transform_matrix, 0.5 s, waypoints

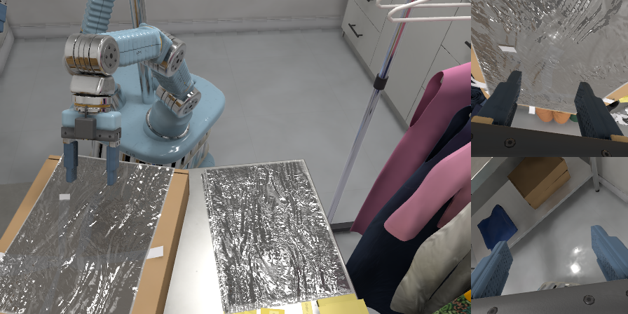R 342 -242 925, 68 33 -65, 18 -94 -28, 94. L 627 387 944, 51 23 -83, -43 90 -1, 64. Camera 979 834 1545, -64 -28 -72, -46 89 6
right matrix: 0.708 0.179 0.683 0.342 -0.078 -0.942 0.327 -0.242 0.702 -0.285 -0.653 0.925; gripper: 0.094
left matrix: -0.749 -0.426 0.508 0.627 -0.360 0.905 0.228 0.387 -0.557 -0.012 -0.831 0.944; gripper: 0.064

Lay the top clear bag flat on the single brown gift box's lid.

right matrix: 0.707 0.179 0.684 0.342 -0.078 -0.942 0.328 -0.242 0.703 -0.285 -0.652 0.925
left matrix: -0.798 -0.427 0.426 0.533 -0.378 0.904 0.199 0.358 -0.470 -0.003 -0.883 0.984
